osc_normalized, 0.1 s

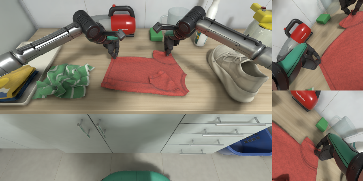R 650 -147 909, 0 -1 -100, 99 11 0, 0, tips 15 40 122, 16 55 123, 7 45 63, -10 43 56, -22 41 51. L 624 98 910, 3 -2 -100, -95 32 -3, 0, tips 16 -40 123, 17 -54 123, 7 -45 62, -10 -43 56, -22 -42 51. Base. Head 0 46. Camera 131 0 1292, 60 0 -80, 0 -100 0

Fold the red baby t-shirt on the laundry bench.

[-0.013, 0.002, 0.028, -0.001, -0.022, -0.014, 1.00, 0.000, 0.000, 0.000, 0.000, 0.000, 0.000, 0.000, 0.000, 0.000, 0.000, 0.000, 0.000, 0.000, 0.000, 0.000, -0.002, 0.001, 0.004, -0.006, -0.019, 0.008, 1.00, 0.000, 0.000, 0.000, 0.000, 0.000, 0.000, 0.000, 0.000, 0.000, 0.000, 0.000, 0.000, 0.000, 0.000, 0.000, 0.000, 0.000, 0.000, 0.000, 0.000]
